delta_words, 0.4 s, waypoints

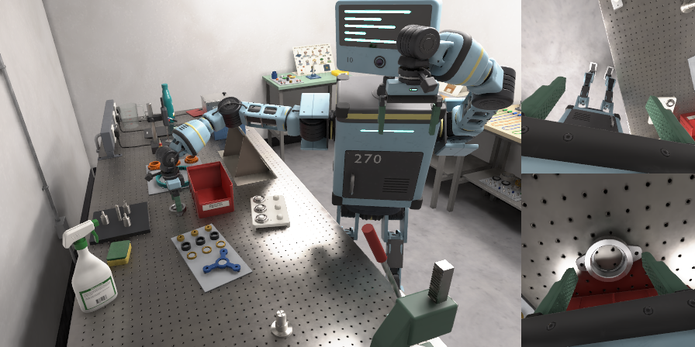R -382 794 1313, 2 100 2, -38 -1 92, 88. L 345 356 893, 0 100 0, -98 0 18, 110. Base. Camera 833, -2 46 89, 100 5 0

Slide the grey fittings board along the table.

R down 21 tipleft 1 L right 0 B500500500
